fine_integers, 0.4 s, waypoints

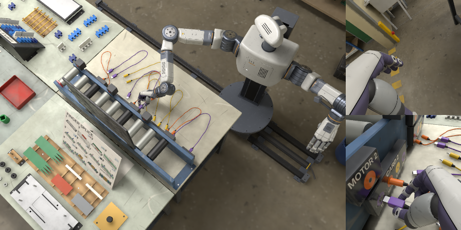R 610 -504 56, 60 -8 -79, -12 -99 0, 4, tips 16 33 124, 16 59 126, 7 45 63, -10 43 56, -22 42 51. L 450 399 417, 0 0 -100, -100 0 0, 96, tips 15 12 123, 21 -106 124, 4 -106 125, -13 -107 122, -28 -104 102. Base. Camera 1171 133 1880, -31 -22 -93, -52 85 -3
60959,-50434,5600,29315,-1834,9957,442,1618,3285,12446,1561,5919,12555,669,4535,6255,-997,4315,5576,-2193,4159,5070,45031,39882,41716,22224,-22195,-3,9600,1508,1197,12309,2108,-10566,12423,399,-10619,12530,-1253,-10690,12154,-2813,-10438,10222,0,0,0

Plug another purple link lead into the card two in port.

62053,-50611,5610,29333,-1789,9967,0,1661,4239,12118,1666,4995,12250,663,4480,6284,-1017,4284,5554,-2150,4139,5099,45075,39891,41719,22224,-22194,-5,9600,1508,1197,12309,2108,-10565,12424,399,-10619,12530,-1253,-10690,12154,-2814,-10437,10222,-1,3,1
